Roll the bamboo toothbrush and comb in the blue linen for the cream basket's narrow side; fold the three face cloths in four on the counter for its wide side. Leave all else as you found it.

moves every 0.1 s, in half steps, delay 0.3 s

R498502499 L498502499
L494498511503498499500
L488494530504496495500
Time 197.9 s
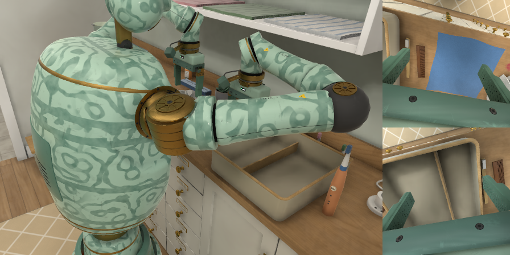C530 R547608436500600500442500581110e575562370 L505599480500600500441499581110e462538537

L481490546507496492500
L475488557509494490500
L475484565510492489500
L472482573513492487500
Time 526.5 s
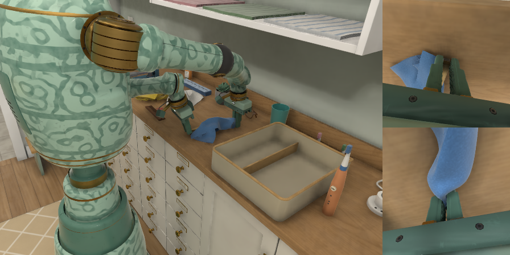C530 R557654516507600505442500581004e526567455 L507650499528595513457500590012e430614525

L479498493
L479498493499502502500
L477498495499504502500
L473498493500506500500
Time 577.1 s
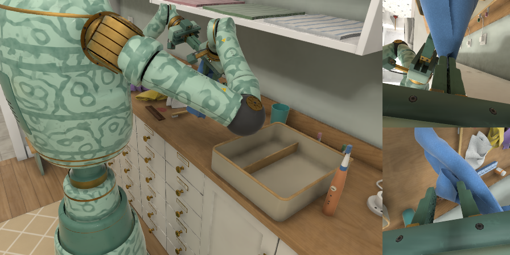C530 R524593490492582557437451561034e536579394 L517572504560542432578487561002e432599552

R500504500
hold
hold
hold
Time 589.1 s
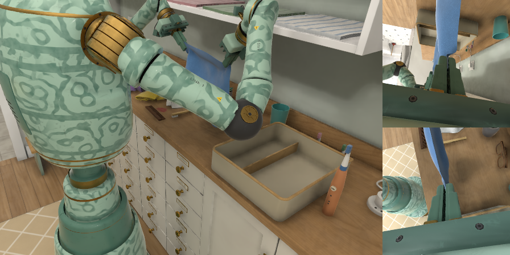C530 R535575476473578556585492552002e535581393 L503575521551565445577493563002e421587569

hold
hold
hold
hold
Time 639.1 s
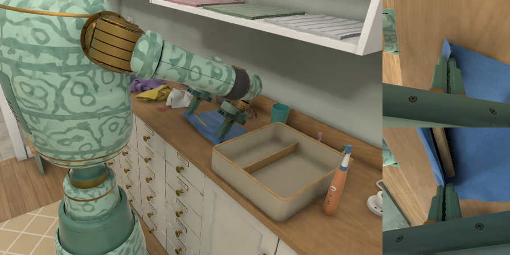C530 R535648482454585475575552540002e535575433 L508647532455586476576551541002e467575527

R500504500501500496500
R500506500503500490500
R500506500506500489500
R502504501506500487510
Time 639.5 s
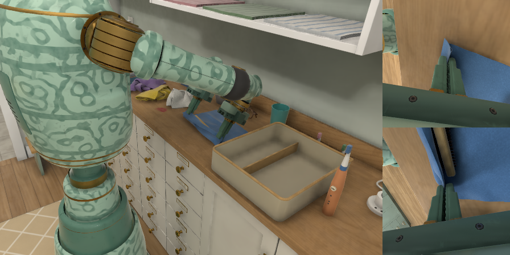C530 R535648482454586475575552540002e535575433 L508647532455586476576550541002e467575527

R504504501509500486505
R503504503509500484500
R504506501510500482510
R506506502511500480511
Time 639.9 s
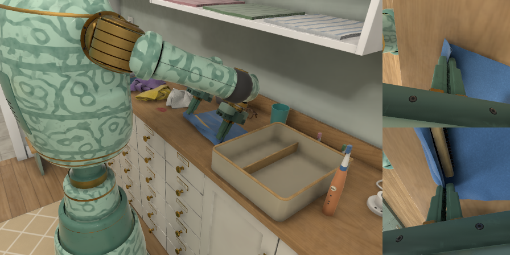C530 R536649482461590478579544542012e536576429 L508647532455586476576551541002e467575527

R511506506511500478500
R516504509511500480500
R518504510509500484500
R516502509507500485500
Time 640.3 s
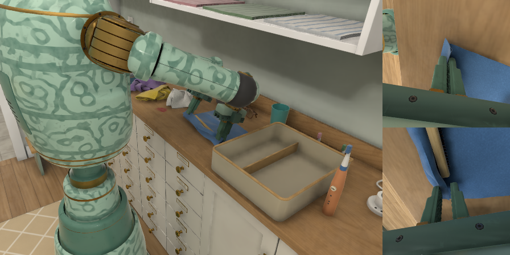C530 R537650483476596486585528545015e538576422 L508647532455586476576551541002e467575527

R512502508506500489500
R511502506504500493500
R511502506504500495500
R509502505502500494500
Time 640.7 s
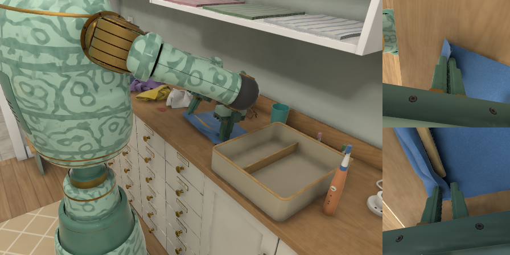C530 R540650485487599492587516547015e538576420 L508647532455586476576550541002e467575527

R506502502501500496500
hold
hold
hold
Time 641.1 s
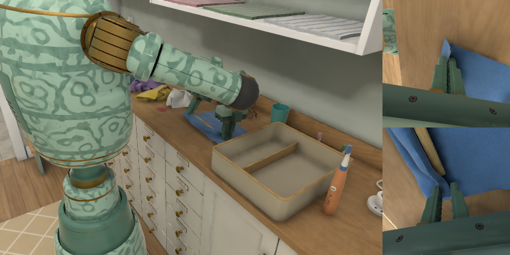C530 R543650486492600495588510547015e538576420 L508647532455586476576550541002e467575527

hold
R505498504501500496506
R511496506504500495511
R515490505504500493500
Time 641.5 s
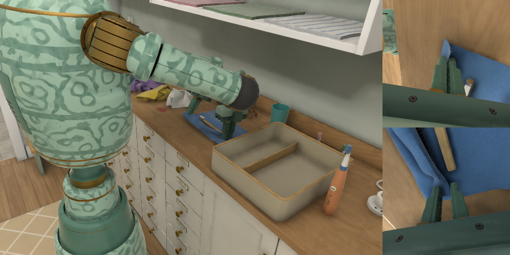C530 R543650486492600495588510547015e538576420 L508647532455586476576550541002e467575527

R515486505505500491504
R512478502505500491500
R508474501505500491500
R504472499e506486487
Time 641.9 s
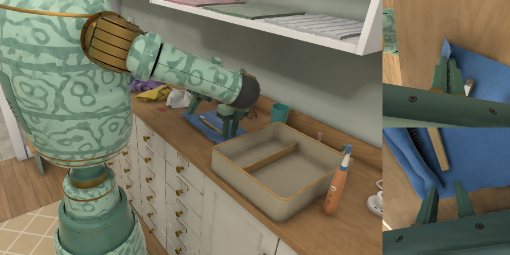C530 R546648487497600498588504547030e539575419 L508647532455586476576551541002e467575527

R503474497
R501476496
R501478496
R499482497
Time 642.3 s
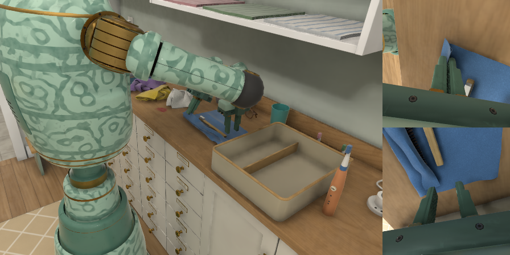C530 R547642487501600500588499547030e540572417 L508647532455586476576551541002e467575527

R499486497
R501494498
hold
hold
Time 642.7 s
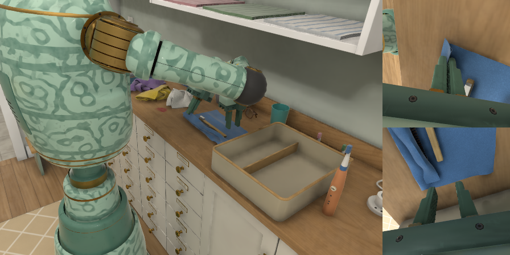C530 R548637486501600500588499547030e541570416 L508647532455586476576551541002e467575527

hold
R496502513502498501496
R493504527505498504500
R491506535507498504496
R490510539509496505500
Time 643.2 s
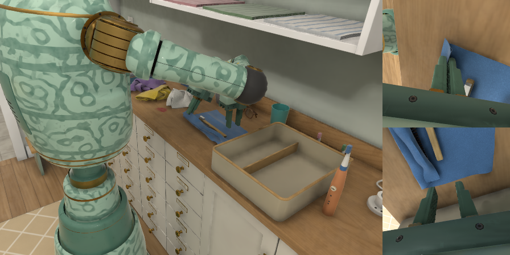C530 R548637487501600500588499547027e541570416 L508647532455586476576551541002e467575527

R490514543511494506496
R487518548510494507500
R482522549512494508496
R478526543513496506500
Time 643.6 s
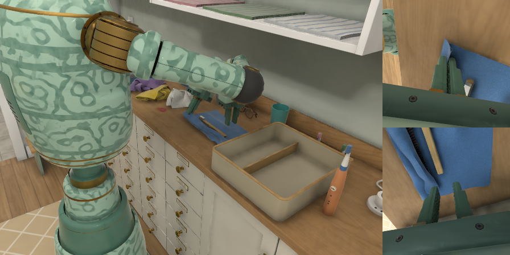C530 R546638495497600506587500550018e539572422 L508647532455586476576551541002e467575527

R477530539508498502496
R476532534504498501500
R481534527502500501497
R488534517
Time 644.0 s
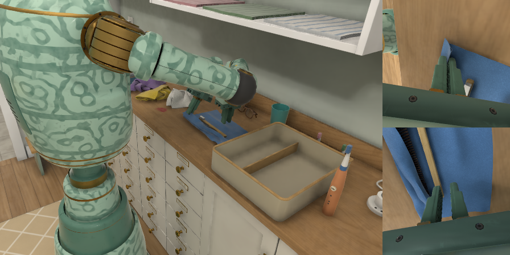C530 R542643505491599513585500553010e536577428 L508647532455586476576551541002e467575527

R494532506501500498497
R497526501
R501518498500500500500
hold
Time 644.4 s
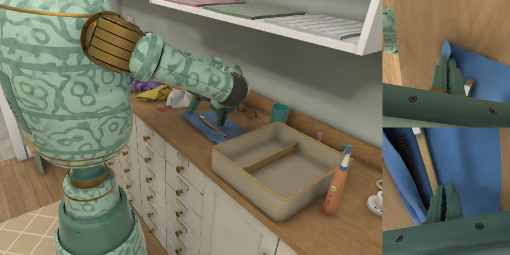C530 R538650510491599514585501553000e533580433 L508647532455586476576551541002e467575527

hold
hold
R498502499
R494502498
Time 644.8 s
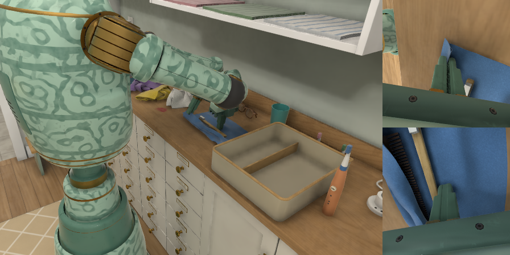C530 R538653510491599514585500553000e532581433 L508647532455586476576551541002e467575527

R491502495
R492500493
R490502493
R489502494
R489502494
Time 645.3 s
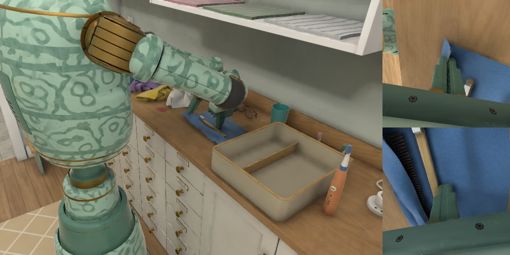C530 R537653509491599514585500553000e532582432 L508647532455586476576551541002e467575527

R489502494
R491502495
R493502496
hold
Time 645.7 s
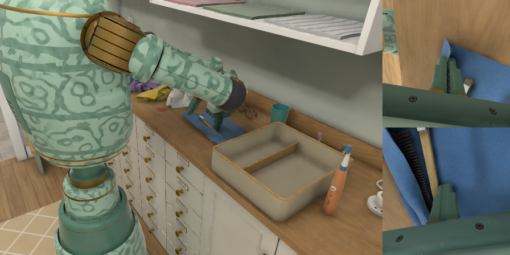C530 R535653508491599514585500553000e533582430 L508647532455586476576551541002e467575527

hold
hold
R502486501500500500507
R504472501500500500510e508486494
